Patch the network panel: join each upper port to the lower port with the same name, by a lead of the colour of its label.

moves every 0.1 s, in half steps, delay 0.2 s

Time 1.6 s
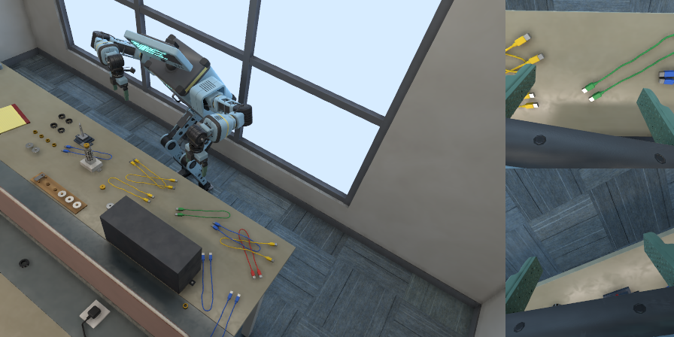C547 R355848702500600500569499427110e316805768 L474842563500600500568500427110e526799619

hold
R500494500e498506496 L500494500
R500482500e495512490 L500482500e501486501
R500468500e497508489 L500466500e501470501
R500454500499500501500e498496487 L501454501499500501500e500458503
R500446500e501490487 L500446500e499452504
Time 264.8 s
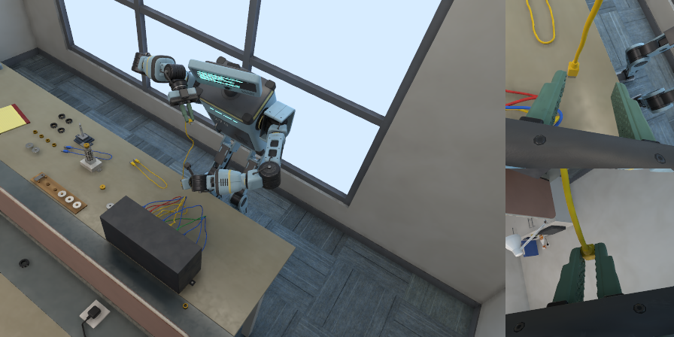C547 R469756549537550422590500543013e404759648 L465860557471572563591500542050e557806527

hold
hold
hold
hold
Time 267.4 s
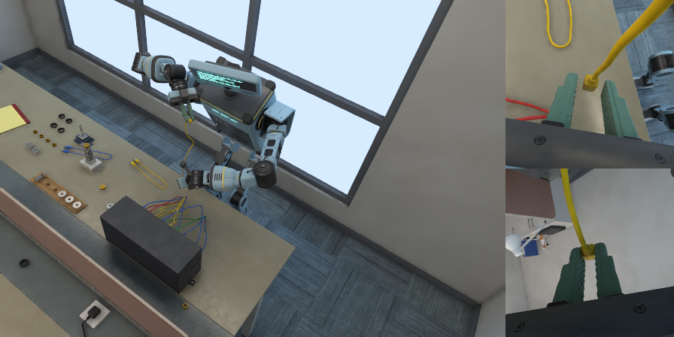C547 R469756549537550422590500543013e404760648 L457870564461576552583506555013e552806527

hold
R497502500500502500500 L500498500
R483514507501506501500 L501482496493506496500
R465526512503512503500e480516517 L504462493485514489500
R449536518504516501500e470528521 L502444491480518487500
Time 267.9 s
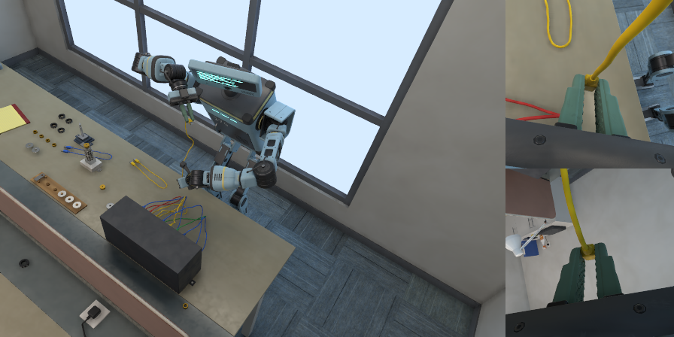C547 R468756549536550421591500542013e403760649 L457870564461576552584505555013e551804528

R437544522504518501500 L502434489477520487500
R432550525504520501500 L503426484475520486500
R431554526504520501500 L503420484474522487500e469428523
R429554525504520501500 L502418483473522489500e473426527
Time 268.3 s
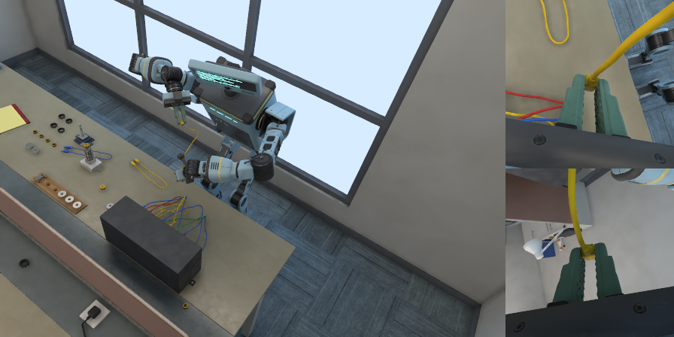C547 R456765553525552419595500530013e396765655 L458857561475587543591505542013e545790530

R426554525507520501500 L502416483471522490500e475434528
R426554525507520501500 L502416480473522491500e479438529
R428556526506520500500 L500418476471522493500e479440532
R428556526504520501500 L499420472471522493500e480446534
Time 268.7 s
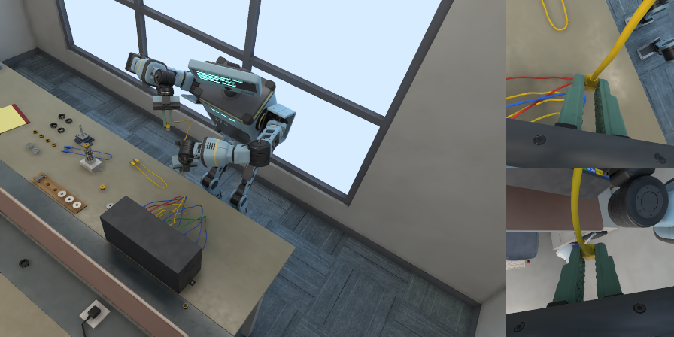C547 R440777559513556418599500515013e390771666 L458838557489596526597504525013e540775536

R428554526504522501500 L497422462470522494500e482452532
R429556525506522500500 L494432446471522496500
R433560520506520500500 L492446434470524497500
R440568513506520500500e491526522 L490478421469524499500
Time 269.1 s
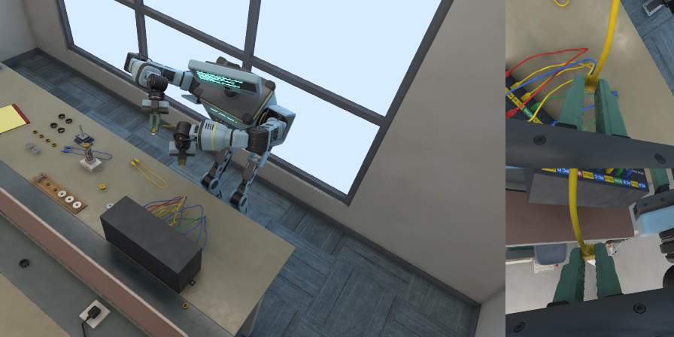C547 R424789565499558419600500499013e386778675 L458820550496600506600504507013e536765543

R448576504506520500500e493522510 L489508417470522500500
R461580492506520500500e494520495 L490540424470522503500
R475584483506520500500 L491562438469522504500
R490584472506520500500 L493574454469522504500
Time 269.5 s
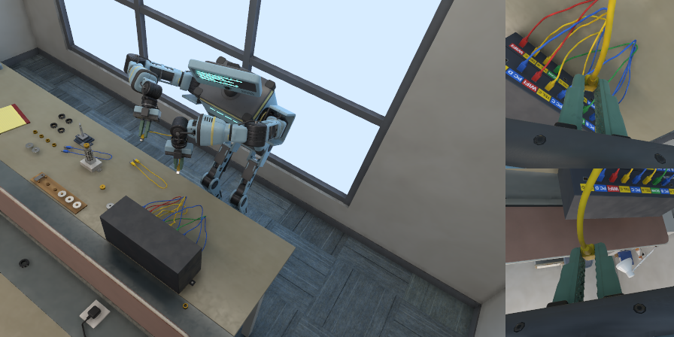C547 R411805567487562422599500483013e385783677 L456818533496599484599502489013e535765544

R502582464504520498500 L493578466471524506500e508516488
R511578461503520500500 L492582474472524507500e507516490
R515574460503522500500 L492580476472522510500e504522487
R518574457504522498500 L490578475474522511500e502526486
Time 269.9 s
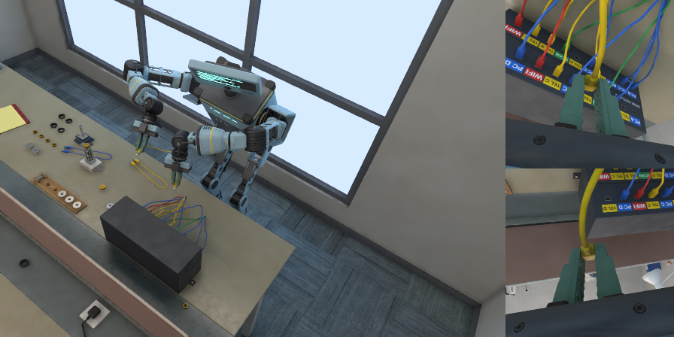C547 R409824560476565428595500468013e385788665 L454834523488592463596501471013e536769541

R519574455504520498500 L486576468474524511500e499532486
R518570459504518498500 L474564457474524511500e491536489
R517564464504518498500 L465552449475522513500e492550485
R513552471504516498500 L462550450478518512500e496566480
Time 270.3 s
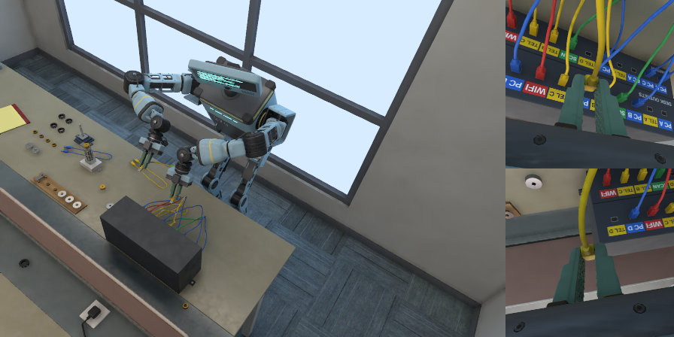C547 R413840550466567435588500453013e389794648 L451851516473581448589501455013e535777538

R509542478503514497500 L466558454482516511500
R505520488501508499500e509512481 L479568470490510508500e494572486
Re504500493 L495578488e497576489
L509576490
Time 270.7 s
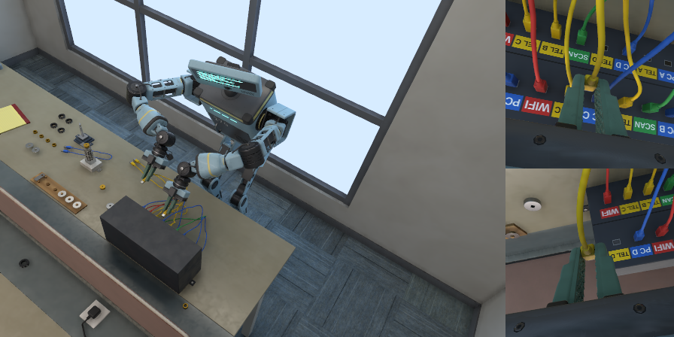C547 R416851544460570441582500443013e394799639 L443864506460570442582500443013e533791535

L518566486
R500504500500500500500 L521556486
L516536488
L511518494
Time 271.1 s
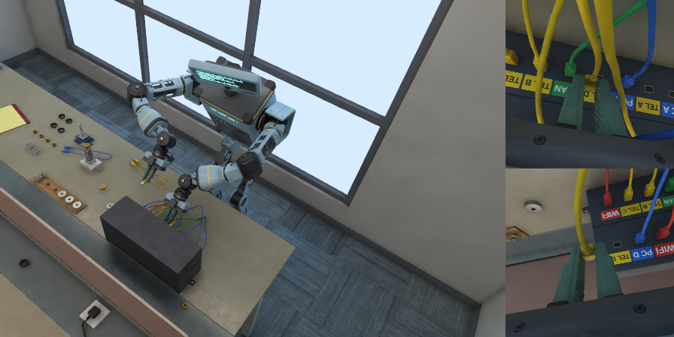C547 R416851544459570441582500443013e394798639 L446880504459570441582500443013e535803533

hold
hold
hold
L492496485499498501500
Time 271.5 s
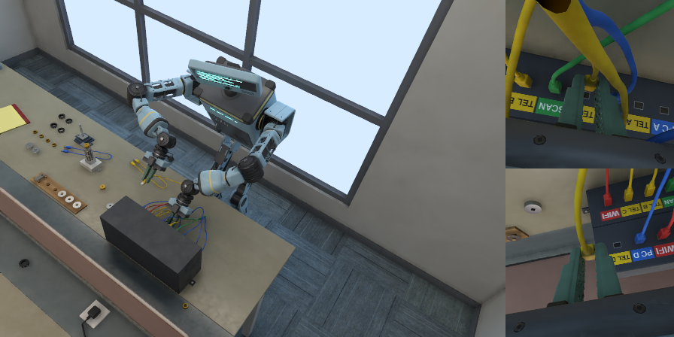C547 R415851544459570441582500443013e394798639 L447883502459570441582500443013e536805533

L483494471e483500507
L483496474499498501500
L488498481
L489500485
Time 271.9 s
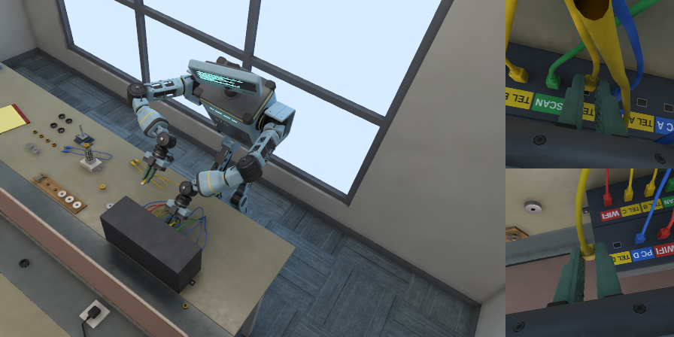C547 R415851544459570441582500443013e394799639 L445882498459569440583500444013e533805534

L489500485
L489502479497500500500
L486504474496500502500
L486506474494500503500
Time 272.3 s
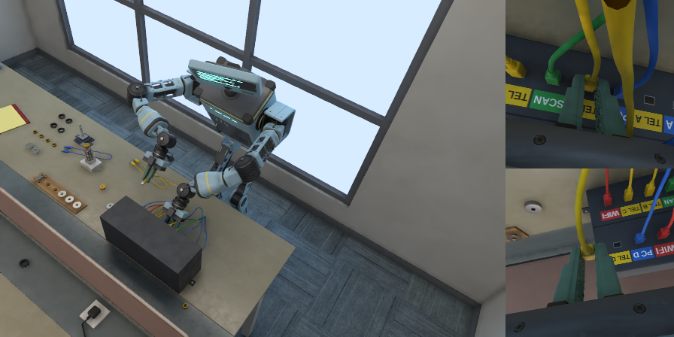C547 R416851544459569441582500443013e394798639 L443882495459569440583500444013e532806534

L484508472493500505500
R498504496 L487506475500500500500
L487506475504500496500
L487506475503498497500
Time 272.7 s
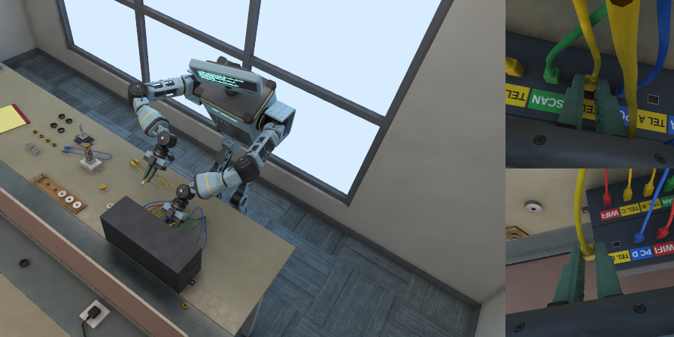C547 R416850545459569441582500443013e394798639 L442882494458568440582500443013e531808535

hold
hold
L486504474499500501500
L484504472
hold
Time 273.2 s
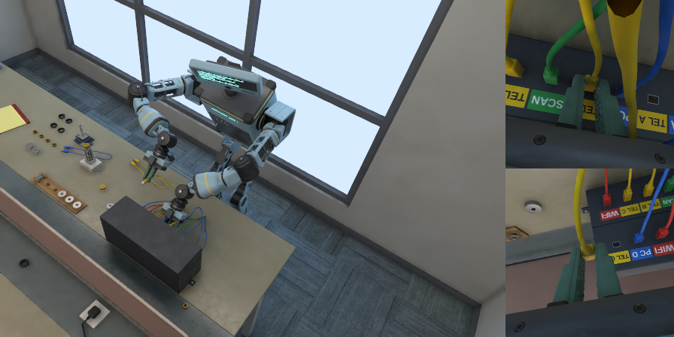C547 R416850545459569441582500443013e394799639 L442883494460570441583500444013e530807535

hold
L494502486499500501500
L500500497
L500498500
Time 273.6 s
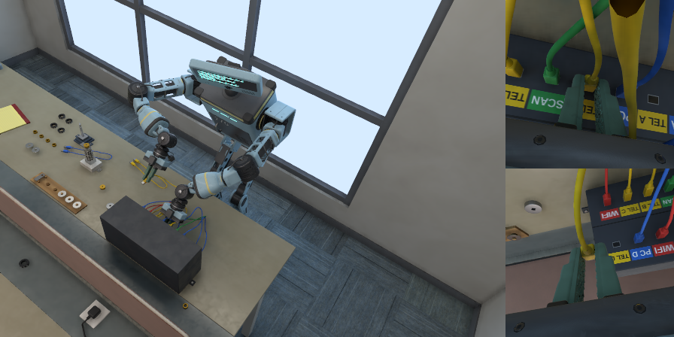C547 R416850545459569441582500443013e394799639 L442883494460570441583500444013e531807535

L499498499500500500514
hold
hold
hold
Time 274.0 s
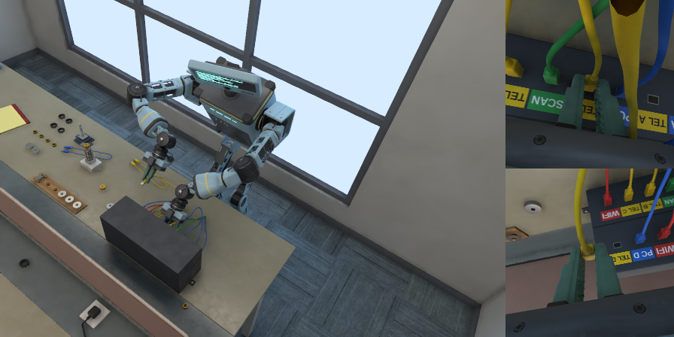C547 R416851544459569441582500443013e394798639 L442882494460570441582500443026e531807535

R503504494 L500498500
R517518464 L509484511
R526534432e541516440 L518466525
R503540413 L526452537
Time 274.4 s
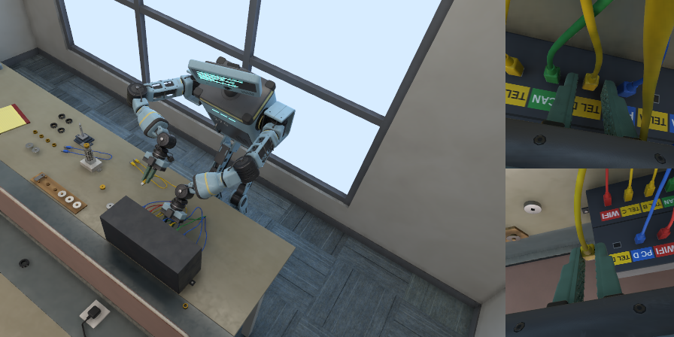C547 R417852541459570441582500443013e396800635 L442881495460570441583500444026e532806534

R472534418 L532442545
R473522452 L535434551
R489506485 L535426553e535438494
R499498499 L541426553
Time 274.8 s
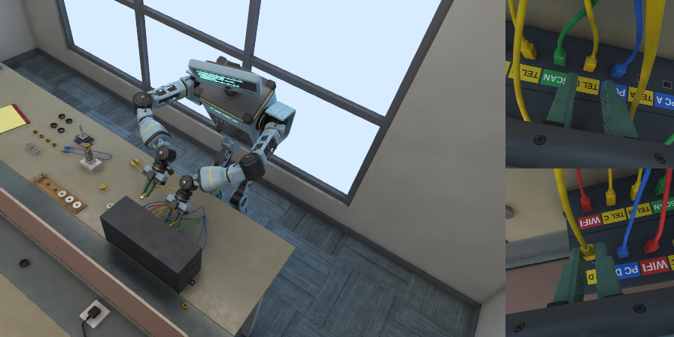C547 R415860526459570442582500443013e403805625 L448870503460570441583500444027e540796531

L548430549
L564444534501502499500
L582464523503506497500e582462493
L593476514504510496500
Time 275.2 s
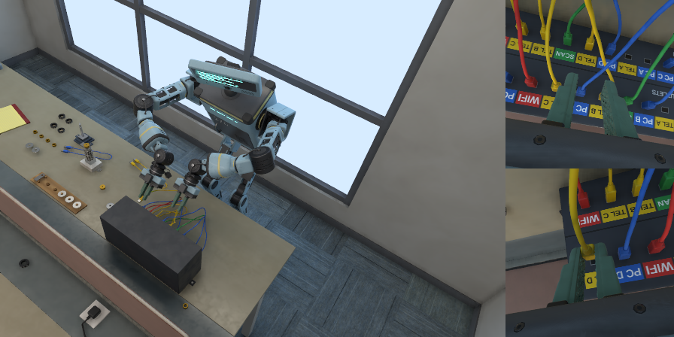C547 R415859525459570441582500443013e403805625 L460853515459570441582500443027e551784530

L597484509507512495500
L598490508507514495500
L597494506504514496500e622518505
L592494505504512496500e618528512
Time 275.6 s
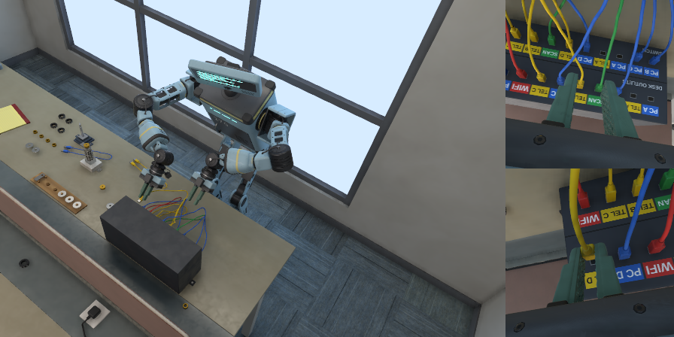C547 R415859525459570441582500443013e403805625 L478849517457572447578500437027e575780529

L584494503504512496500e613540518
L568496502504512496500
L551498500503510497500
L528500501
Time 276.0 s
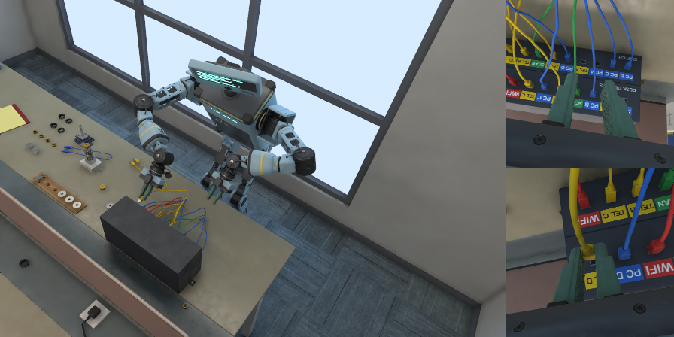C547 R415859525459570441582500443013e403805625 L498848518454575453571499429027e599788533

hold
hold
hold
R489502485499500501500
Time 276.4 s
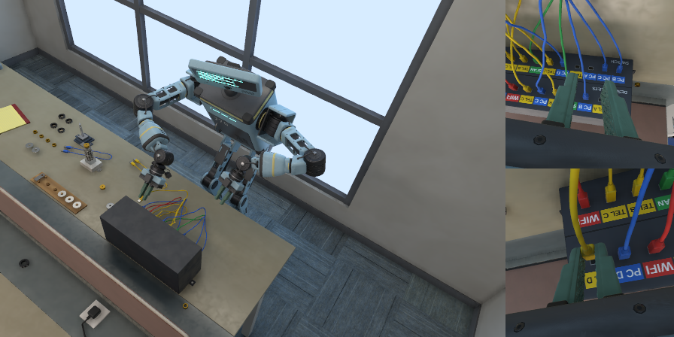C547 R415860525459570441582500443013e403805625 L503848518453576455568499427027e604789535

R479502473496502502500
R480502474e511502488
R486500482499500501500e508496491
R489500485
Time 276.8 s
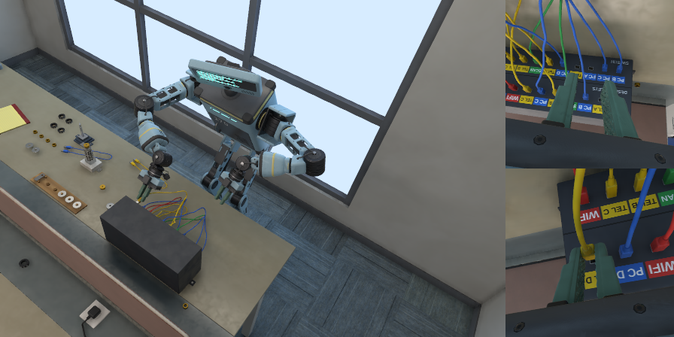C547 R412860521458569440582499442013e405806624 L503848518453576455569499427027e604789535

R491502486
R486502482499500501500
R485504478496500502500
R485506478494500503500
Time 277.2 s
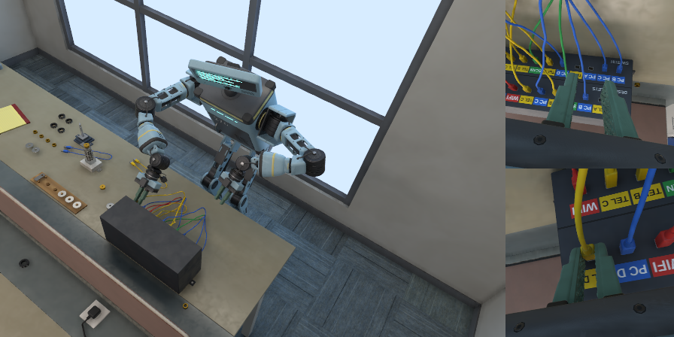C547 R410860518458568440582500443013e407806622 L503848519453576455569499427027e604789535

R483508480493500505500
R483508480499500501500
R482506481507500495500
hold
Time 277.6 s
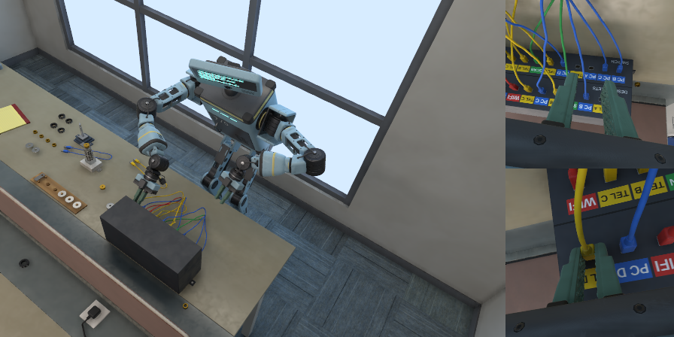C547 R409860517457566438582500442013e408808621 L503847519453576455569499427027e604789535

hold
R484506482499500501500
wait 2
R482506478
R480506477
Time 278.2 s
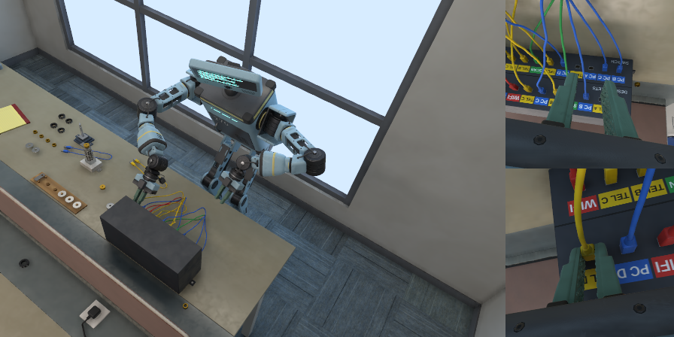C547 R409860517459569441582500443013e408807621 L503847519453576455569499427027e604789535

hold
hold
R491502489499500501500
R499500501500500500500e493490507
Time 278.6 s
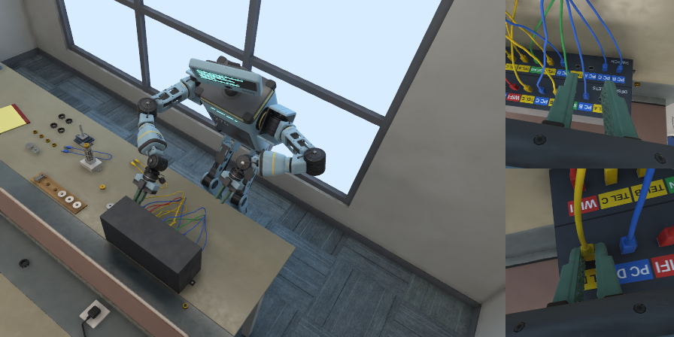C547 R409860517459570441582500443013e408807620 L504847519453576455569499427027e604789535

R501500501
R500500500500500500514
hold
hold
